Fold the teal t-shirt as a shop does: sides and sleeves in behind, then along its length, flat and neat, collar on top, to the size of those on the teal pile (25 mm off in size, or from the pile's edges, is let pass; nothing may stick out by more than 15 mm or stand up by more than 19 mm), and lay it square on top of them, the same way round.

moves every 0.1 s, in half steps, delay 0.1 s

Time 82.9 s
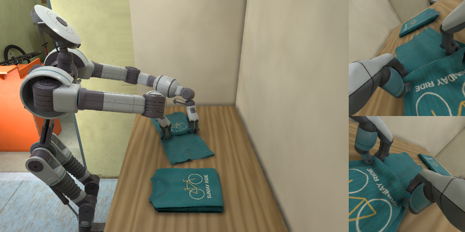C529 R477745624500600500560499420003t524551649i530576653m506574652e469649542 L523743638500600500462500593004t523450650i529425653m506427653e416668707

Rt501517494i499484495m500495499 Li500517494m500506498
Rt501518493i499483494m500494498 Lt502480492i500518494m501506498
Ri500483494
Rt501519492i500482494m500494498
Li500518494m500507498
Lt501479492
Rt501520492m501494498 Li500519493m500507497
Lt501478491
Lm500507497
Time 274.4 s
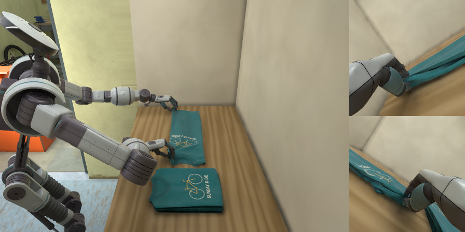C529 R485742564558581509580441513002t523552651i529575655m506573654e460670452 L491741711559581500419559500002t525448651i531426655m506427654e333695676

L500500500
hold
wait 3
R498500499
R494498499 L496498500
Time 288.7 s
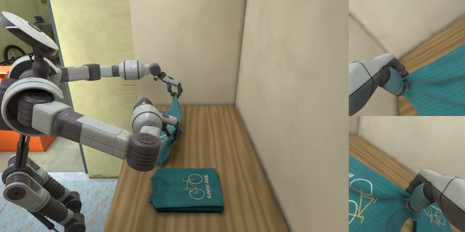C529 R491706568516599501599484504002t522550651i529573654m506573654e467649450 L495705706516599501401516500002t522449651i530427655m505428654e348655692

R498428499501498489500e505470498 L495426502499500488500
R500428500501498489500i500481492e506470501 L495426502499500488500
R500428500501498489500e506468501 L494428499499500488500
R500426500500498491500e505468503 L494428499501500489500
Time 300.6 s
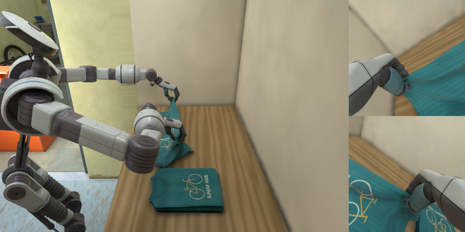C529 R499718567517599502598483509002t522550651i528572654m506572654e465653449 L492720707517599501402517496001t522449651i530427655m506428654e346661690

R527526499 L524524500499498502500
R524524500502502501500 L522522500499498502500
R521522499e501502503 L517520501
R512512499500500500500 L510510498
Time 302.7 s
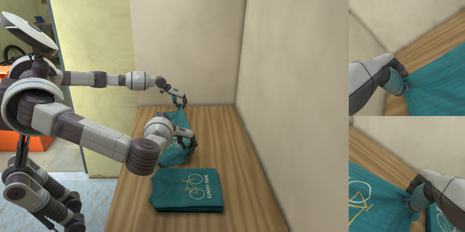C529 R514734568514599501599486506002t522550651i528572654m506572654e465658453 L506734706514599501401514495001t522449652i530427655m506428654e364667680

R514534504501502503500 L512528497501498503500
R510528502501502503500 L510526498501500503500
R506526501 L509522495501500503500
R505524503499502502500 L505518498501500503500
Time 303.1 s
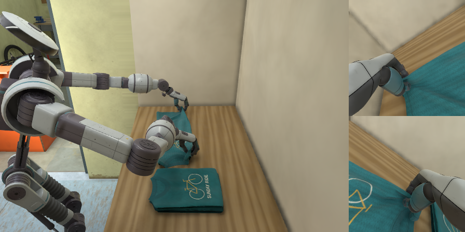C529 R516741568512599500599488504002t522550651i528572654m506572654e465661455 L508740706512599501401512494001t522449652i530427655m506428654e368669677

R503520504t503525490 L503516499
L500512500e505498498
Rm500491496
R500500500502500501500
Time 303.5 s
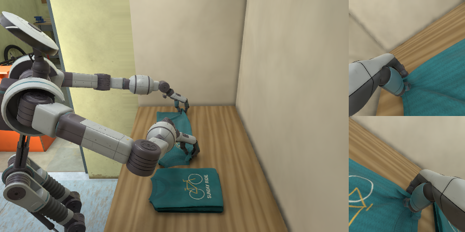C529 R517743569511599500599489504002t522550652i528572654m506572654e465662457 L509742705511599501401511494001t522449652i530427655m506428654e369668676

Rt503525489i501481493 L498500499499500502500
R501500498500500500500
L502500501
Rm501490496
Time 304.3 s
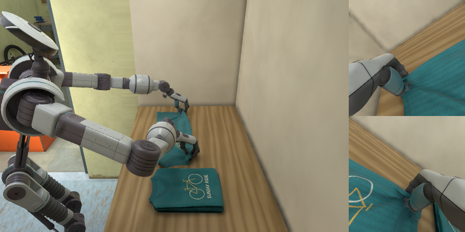C529 R516742569511599500599489504002t523550652i530572655m505572654e465662456 L508742705510599501401510494001t522449652i530427655m506428654e369668676

R488470497499498497500e502482490 L487474505500500496500
R484466497499498497500e504482491 L483470503
R481460498500498496500e503482488 L480466504499500497500
R478460496 L479466503499500497500
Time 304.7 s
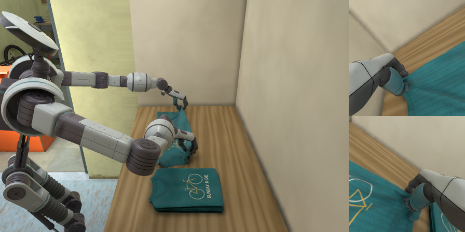C529 R513735568513599500599487505002t523550652i531572655m505572654e465659453 L505735706513599501401513494001t522449652i530427655m506428654e363666681

R475456497501498498500 L476460504500500496500
R470454497501498498500 L470460503
R466452497499498497500 L464460501499500497500
R463448498499496497500e502476490 L463458503499500497500
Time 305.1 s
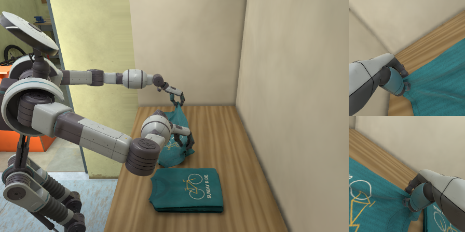C529 R507725567515599501599484507002t523550652i531572655m505572654e465656450 L499726707516599501401516494001t522449652i530427655m506428654e353664687

R461450499499496497500e502476490 L461458504499500497500
R459450498499498497500e502480492 L459458503499500497500
R459450498499496497500e502482492 L458460500
R461448499501496498500e503480493 L460458501499502497500
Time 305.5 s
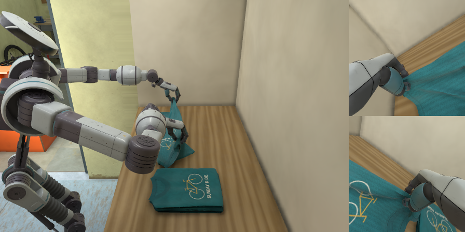C529 R498714567518598502598482510002t523550652i531572655m505572654e465651448 L490717707518598501402518494001t522449652i530427655m506428654e342660692

R461450499501496498500 L460458501e450476521
R462448500499496497500 L460460501499500497500
R465448499499496497500 L462458500
R469454501499496497500 L462464500499500497500
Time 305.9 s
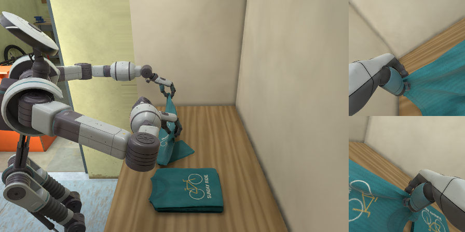C529 R490702567520598503597480512002t524550652i531572655m505572654e466647447 L481708707520598501402520494001t522449652i530427655m506428654e331655696

R473456501500496500500 L469464501
R475458501e504478502 L474468499
R482460500500498500500e504478502 L479470499
R485464499e504482502 L482474500
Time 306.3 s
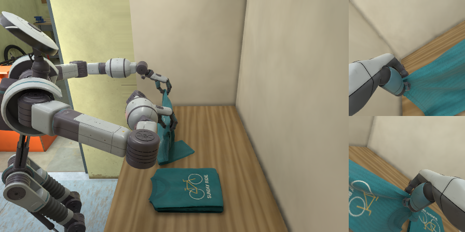C529 R484693567521598504597479515002t524550652i531572655m505572654e467643446 L475701707521598501402521495001t522449651i530427655m506428654e324652698

R487472498 L484480501
R493476501 L489482499
R504492502 L502494501
R515508501 L513508500
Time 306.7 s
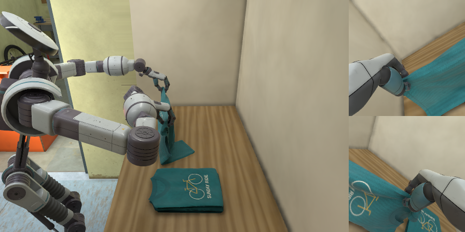C529 R483688567521598503597479515002t524550652i531572655m505572654e467641447 L473698707521598501402521495001t522449651i530427655m506428654e322650698

R525520499499500502500 L522518500499500502500
R531524499499502502500 L527520499
R533528500 L529524500
R533530500500502500500e499506497 L530526501502500501500
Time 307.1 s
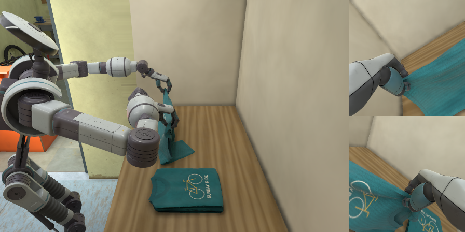C529 R489694567520598502597480514002t524550652i531572655m505572654e467643446 L478702707520598501402520495001t522449652i530427655m506428654e328653697

R538534500499502502500e499506497 L534530498
R542536500501502503500e496510498 L536530499501498503500
R542538500502502501500e496514498 L538532500
R543540498500502500500e497514501 L538534500
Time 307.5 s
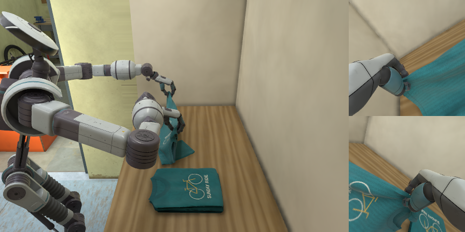C529 R498701567518598502598482512002t524550652i531572655m505572654e466645446 L486709707519598501402519494001t522449652i530427655m506428654e337656694

R543542498500502500500e497514501 L536538499500498500500
R542542500502502501500e496514503 L536534499502498501500
R540542499e498516504 L534534498501498503500
R538542498500500500500e498516504 L531534499
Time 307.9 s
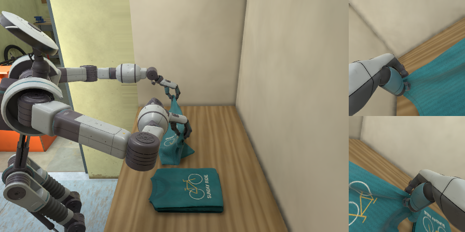C529 R507711567517598502598483511002t524550652i531572655m505572654e466648447 L494717707517598501402517493001t522449652i530427655m506428654e346660691

R536540499499500502500e499514506 L529532500
R532534502e499512506 L527528499502498501500
R526534501e499512506 L522528500
R524530500 L521522499500498500500
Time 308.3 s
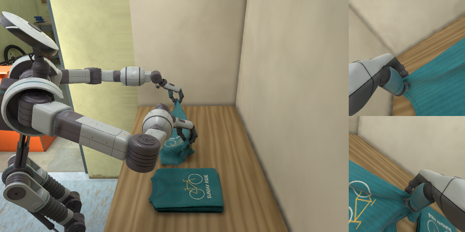C529 R514719567516599501598484511002t524550652i531572655m505572654e466651449 L500724707516599501402516492001t522449652i530427655m506428654e353662687

R520522500502500501500 L515518501500498500500
R513520500 L512516499
R509512500 L506508501
hold
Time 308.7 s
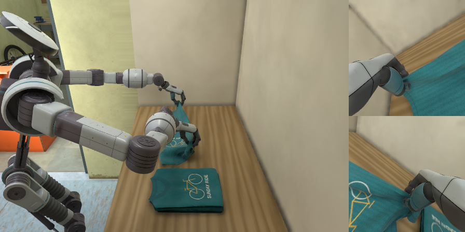C529 R518723567515599502598485511002t524550652i531572655m505572654e466653450 L502727707516599501402516491001t522449652i530427655m506428654e357664685

hold
hold
hold
hold
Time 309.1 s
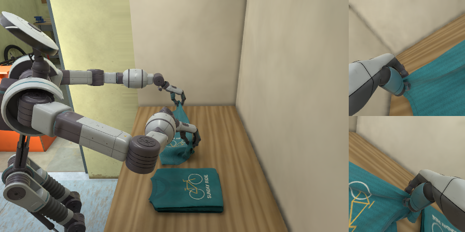C529 R518723567516599502598484511002t524550652i531572655m505572654e466653450 L502727707516599502402516491001t522449652i530427655m506428654e357664685

hold
hold
L500500500
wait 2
R506504501 L504504500
R513510500 L512508499499498502500
R518518500 L516512499
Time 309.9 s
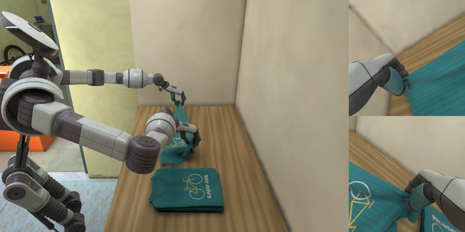C529 R518724568516599502598484511002t524550652i531572655m505572654e466654450 L503727707516599501402516491001t522449652i530427655m506428654e358664684

R520522500 L518514500
R522526501 L518518500
R522528501e502506510 L516522499501498498500
R519532502e501506512 L516524499
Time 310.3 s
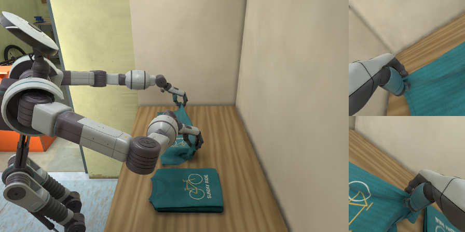C529 R523729568515599502598485511002t524550652i531572655m505572654e466655452 L507731706515599501402515490001t522449652i530427655m506428654e363666681

R517532501 L517526497502498501500
R514534502500500500500 L514526498
R513538502499500502500 L511530496499500502500
R511532501 L511528496499500502500e519504487
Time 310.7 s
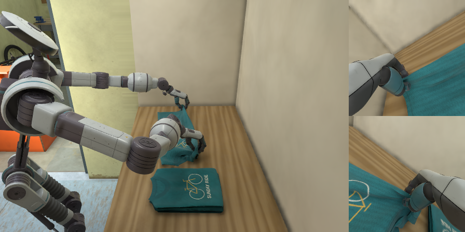C529 R526737568515599501598485511002t524550652i531572655m505572654e465659455 L510737706515599502402515489001t522449652i530427655m506428654e368668677

R508528502 L508524497
R504526502502500501500 L506520496
R501520503 L503518499
R502512501500500500500
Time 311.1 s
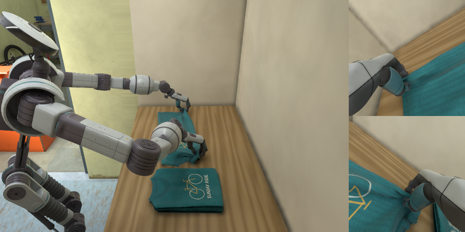C529 R528743569514599502598486511002t524550652i531572655m505572654e465661456 L512742705515599501402515489001t522449652i530427655m506428654e371669675

L500506500
hold
hold
hold
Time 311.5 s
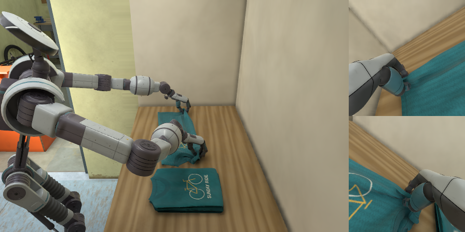C529 R528744569514599501598486511002t524550652i531572655m505572654e465662456 L512743705515599501402515489001t522449652i530427655m506428654e371670675

R504502500t501523490i498482493m501491496e503492504 L503502499t503478491i500518493m500507497
R506502501t500512496i498489496m501495498 L506502501t501490496i500511496m500504498
R508502502t498495500i499500499m500502499 L508504502t500506500i500500499m500497500
R506504501t498494501i499500500m500501500 L506504501t499508502i499500500m500498501
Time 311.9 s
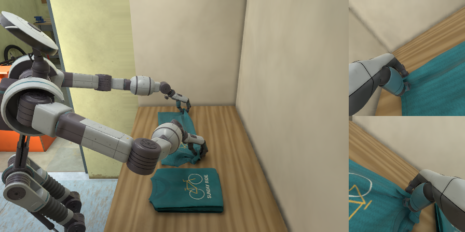C529 R529744569514599501598486511003t523549652i530572655m506572654e465661457 L513743705515599501402515489003t522451652i530427654m505427654e372670674

R508502502t498489501i500504500m500505500 L506502501t499512502i499495500m500495501
R508500502t498492501m500503500 L508500502t499511502i500496501m500497501
R507500499t498489501i500506500m500505500 L508502502t500513501i500494500m500495500
R509500500t499493501i500502500m500501500 L506504501t500509501i500499500m500499500
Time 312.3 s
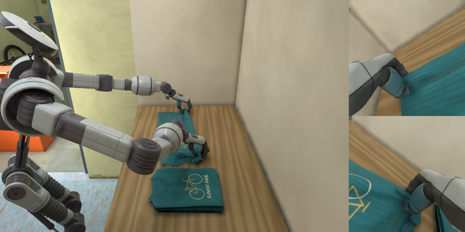C529 R530744569514599502598486511016t521540653i530576654m506577654e465661457 L514743705515599501402515489017t521460653i530422655m506423655e375669672

R508500502t499491500i500504500m500503500 L506504501t500511501i500497500m500497500
R506500501i500501500 L506502501i500499500
R506502501t499491500i500505500m500505500 L505502503t501512501i500495500m500495500
R508502502t500494500i500502500m500503500 L507504503t501508501i500498500m500498500
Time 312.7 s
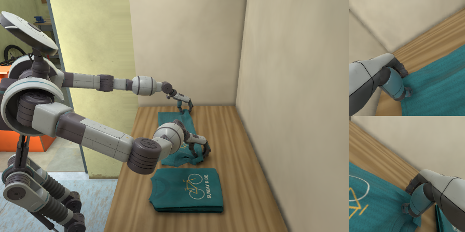C529 R532744569514599502598486511027t521532653i530579654m506580654e466661458 L516742705514599501402514489027t521467653i530420655m505419655e376669671

R508500502t500492500i500505500m500505500 L507504503t501510500i500496500m500496500
R508500502t500494500m500503500 L506504501i500498500m500498500
R508500502t500492500i500506500m500506500 L506504501t500509500i500495500m500495500
R505500503t500495500i500504500m500503500 L506504501t500507501i500497500m500497500
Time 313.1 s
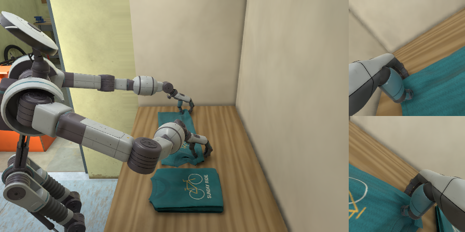C529 R533743569514599501598486511039t521526653i530585655m506585654e466661458 L517742706514599501402514489038t521474653i530416655m505415655e379669670

R505500503t500493500i500506500m500506500 L506504501t500508500i500495500m500495500
R508500502t500496500m500503500 L506504501
R508500502t500493500i500506500m500506500 L505504503t501508500i500494500m500494500
R506502501t500491500i500508500m500508500 L505502503t501511500i500492500m500492500
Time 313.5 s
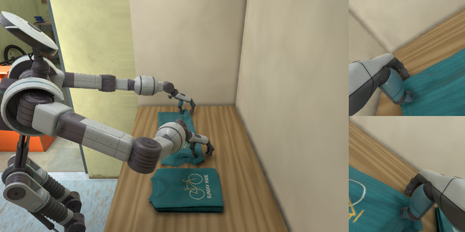C529 R535743569514599502598486511050t521520653i530591655m506590654e466661459 L519742706514599501402514489048t521479653i530410655m505410655e381668668

R504502502t500488500i500510500m500510500 L504504500500500500500t501514500i500490500m500490500
Rt501487500i500509500m500509500 Lt501515500i500490500m500490500
Rm500506500 L500504500
hold
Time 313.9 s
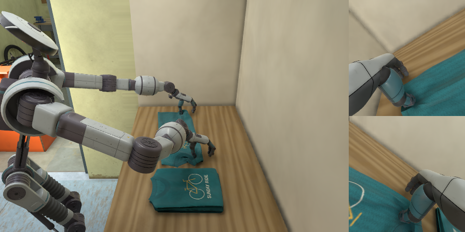C529 R535743570514599502598486511072t521509653i530601655m506601654e466661459 L519742706514599501402514489073t522492653i530399655m505399655e382668667

Rt500497500
Rt500499500 Lt500502500
Rt500500501 Lt500500499
Rt500502500 L499506502t500498500
Lt500497500
Rt500503500 Lt500496501
Rt500503501 Lt500495501
Rt500504501 Lt499494501
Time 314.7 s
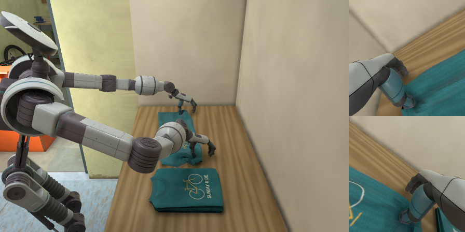C529 R535743570514599502598486511072t521510653i530602655m506602654e466661459 L519742706514599501402514489073t522491653i530398655m505398655e382668667

Rt500504501 Lt499494500
Rt500504500 Lt499495500
Lt500495500
Rt500503500
Rt500502500
hold
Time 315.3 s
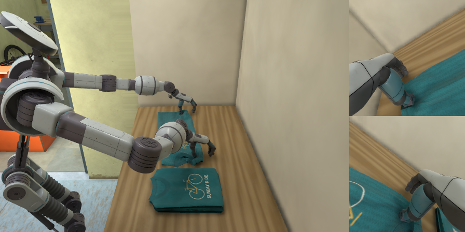C529 R535743570514599502598486511067t521514654i530602655m506602654e466661459 L519742706514599501402514489067t521485653i530398655m505398655e382668667

hold
R503492499 L502494501500500500500t500499500
R502478501500498500500t500499499i500501500m500501500 L499482502t501500500i500499500m500499500
R501468503 L499470502500498500500t500501500
R498464504500496500500t500498500i500502500e505478494 L497464501t500502500
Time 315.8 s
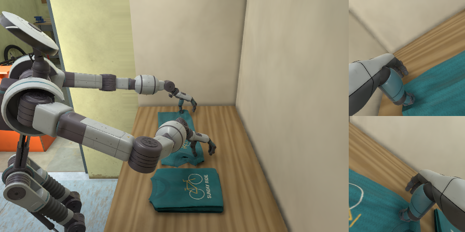C529 R535739570514599502598486512068t521514653i530603655m506603654e466659458 L519738706513599501402513489067t521485653i530397655m505397655e380667669

R497464507500492500500t500498500m500501500e507476494 L494462499499496502500t500504500i500498500m500498500
R497466516501490498500e505480498 L491464500499494502500t500502500i500499500m500499500
R497476534501488498500t500499500 L490472498499494502500t500503500i500498500m500498500
R499482548500486500500 L486480496499494502500
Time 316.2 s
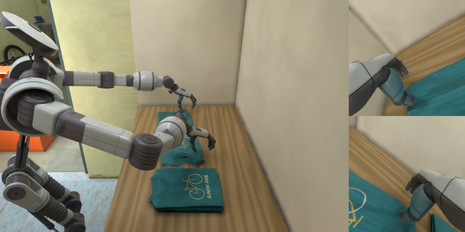C529 R535732574515599503597485519071t521512653i530604655m506604654e468655458 L517730706512599502402512485071t521488653i530396655m505396655e376663674

R499490557500486500500 L485488490498494504500t500502500i500498500m501498500
R499492564500486500500 L482490491499494502500e476486522
R498492565500488500500 L483488490499494502500t500502500i500498500e476486522
R497494567501488498500 L481490489499494502500m500499500
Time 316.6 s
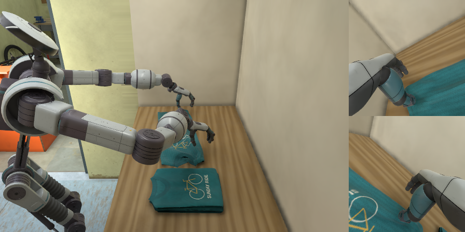C529 R535729587514599504595486529071t521512653i530604655m506604654e470655468 L513727704511599502403511480075t521489653i530394655m506394655e371661679

R499498568501488498500e508498553 L483496485499494502500t500502500m500498500
R502494572501488498500 L482492487499494502500i500499500
R499496572501486498500 L482492487499494502500i500499500
R495502571501486498500 L477496487499492502500t500502500i500498500m500498500
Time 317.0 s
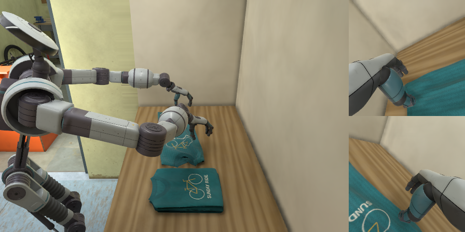C529 R534729603514599505591485538071t521512653i530604655m506604654e471655480 L509726701509600502404510475078t521491653i530393655m506392655e366660682

R498502570501486498500e500500555 L478494485499490502500
R499502568500486500500e500496555 L479492483497488501500
R499506564500486500500e499500555 L477494483496488503500t500502500i500499500
R497512563500486500500e496506551 L475498482496488503500i500498500m500499500
